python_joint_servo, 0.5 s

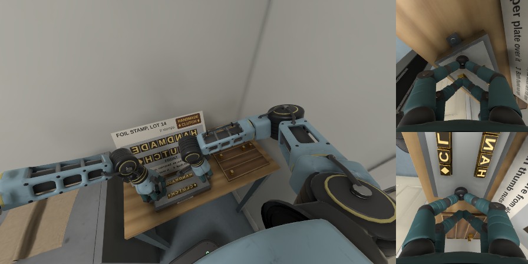R joints 76 48 -99 122 67 -95 77, 367 -203 911, 0 -29 -96, 100 -1 0, 8, tips 16 -14 130, 19 11 130, -19 6 130, -19 -4 130. L joints 95 22 -117 102 -76 54 35, 377 0 910, -17 -23 -96, 80 -60 1, 9, tips 19 13 129, 19 -12 129, -19 -3 130, -19 7 130. Torso joints 756. Base. Head -28 45. Camera 125 -39 1458, 62 -34 -71, -48 -88 0
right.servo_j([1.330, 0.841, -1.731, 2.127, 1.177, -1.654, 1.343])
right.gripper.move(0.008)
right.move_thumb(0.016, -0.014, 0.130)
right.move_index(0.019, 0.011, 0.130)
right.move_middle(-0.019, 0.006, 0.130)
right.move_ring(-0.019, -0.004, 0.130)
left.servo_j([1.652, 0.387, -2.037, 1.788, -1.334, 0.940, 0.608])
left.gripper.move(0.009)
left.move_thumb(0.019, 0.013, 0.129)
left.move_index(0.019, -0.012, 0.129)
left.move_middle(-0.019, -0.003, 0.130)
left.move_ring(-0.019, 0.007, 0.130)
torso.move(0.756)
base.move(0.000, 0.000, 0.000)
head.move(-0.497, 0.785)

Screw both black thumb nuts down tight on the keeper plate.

right.servo_j([1.323, 0.835, -1.738, 2.118, 1.174, -1.654, 1.350])
right.gripper.move(0.000)
right.move_thumb(0.018, 0.005, 0.121)
right.move_index(0.019, -0.018, 0.112)
right.move_middle(-0.019, -0.022, 0.111)
right.move_ring(-0.019, 0.025, 0.110)
left.servo_j([1.595, 0.324, -1.988, 1.680, -1.272, 1.120, 0.065])
left.gripper.move(0.000)
left.move_thumb(0.019, -0.006, 0.120)
left.move_index(0.019, 0.015, 0.114)
left.move_middle(-0.019, 0.026, 0.109)
left.move_ring(-0.019, -0.023, 0.110)
torso.move(0.755)
